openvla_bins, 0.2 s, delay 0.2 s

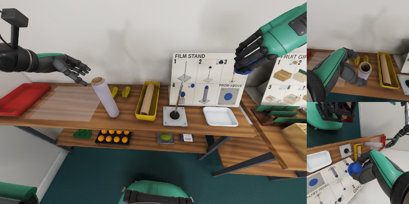R 287 -115 300, 10 11 99, -86 51 4, 33, tips 15 24 124, 21 72 126, 5 73 125, -12 65 122, -28 67 110. L -266 -103 399, 57 41 71, 32 68 -65, 88, tips 15 5 124, 21 -98 125, 4 -98 125, -13 -98 122, -28 -97 106. Base. Head 6 39. Camera 502, -2 -67 -74

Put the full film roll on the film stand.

128 128 128 128 128 128 49 128 128 128 128 128 128 128 128 128 128 128 128 128 128 128 127 130 129 128 129 129 234 128 128 128 128 128 128 128 128 128 128 128 128 128 128 128 128 128 128 128 128
